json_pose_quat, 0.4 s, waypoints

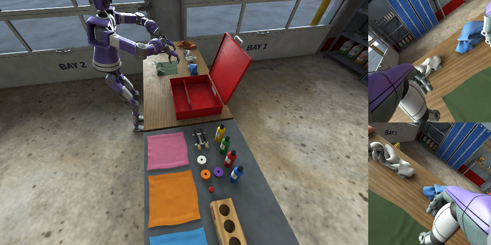R 554 -80 952, -2 0 -100, 100 0 -2, 43, tips 15 18 124, 21 76 125, 4 77 125, -13 77 122. L 548 122 959, 0 0 -100, -100 0 0, 43, tips 15 -18 124, 21 -76 125, 4 -76 125, -12 -77 121. Base. Camera 408 -1525 1734, 10 64 -76, 98 -18 -2
{"right": {"position": [0.554, -0.080, 0.952], "rotation": [0.006, -0.708, -0.706, 0.006], "gripper": 0.043, "thumb": [0.015, 0.018, 0.124], "index": [0.021, 0.076, 0.125], "middle": [0.004, 0.077, 0.125], "ring": [-0.013, 0.077, 0.122]}, "left": {"position": [0.548, 0.122, 0.959], "rotation": [0.000, 0.707, -0.707, 0.001], "gripper": 0.043, "thumb": [0.015, -0.018, 0.124], "index": [0.021, -0.076, 0.125], "middle": [0.004, -0.076, 0.125], "ring": [-0.012, -0.077, 0.121]}, "base": [0.000, 0.000, 0.000]}

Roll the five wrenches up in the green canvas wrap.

{"right": {"position": [0.555, -0.114, 0.903], "rotation": [-0.009, -0.707, -0.707, -0.009], "gripper": 0.044, "thumb": [0.015, 0.017, 0.124]}, "left": {"position": [0.560, 0.082, 0.903], "rotation": [-0.008, 0.707, -0.708, 0.007], "middle": [0.004, -0.077, 0.125]}}
